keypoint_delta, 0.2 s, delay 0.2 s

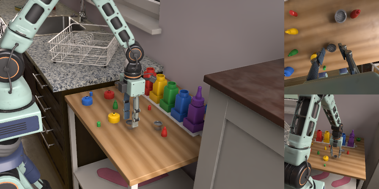R -13 653 1059, 0 100 0, 51 0 -86, 56. Base. Camera 700, 2 46 89, 100 -5 0

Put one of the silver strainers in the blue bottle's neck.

R500503500500501500500501500 B500500500
